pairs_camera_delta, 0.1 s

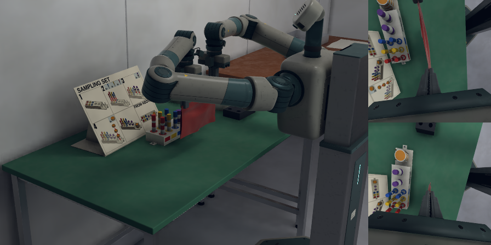R 123 -129 2202, 0 93 37, 81 22 -54, 2. L 2 -70 2047, 0 93 36, 81 22 -55, 2. Base. Camera 899, 1 -93 -36

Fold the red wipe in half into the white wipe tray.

R: position x=+0 y=+0 z=+0 rotation rx=+0.1 ry=+0.0 rz=-0.1 grip=-2 | L: position x=-1 y=+0 z=+0 grip=-1 | base forward=+9 left=-59 turn_left=-0.1
